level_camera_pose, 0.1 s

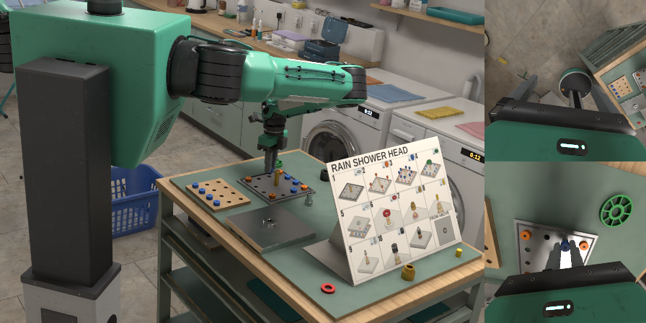R 148 784 1724, 0 100 0, 55 0 83, 18. L -407 432 1858, 0 100 0, 96 0 -27, 110. Base. Camera 837, 3 41 91, 100 -7 0
R537696681500600500555500583018 L398608714500600500596500473110 B500500500

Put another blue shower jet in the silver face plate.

R537697681501600500555500583000
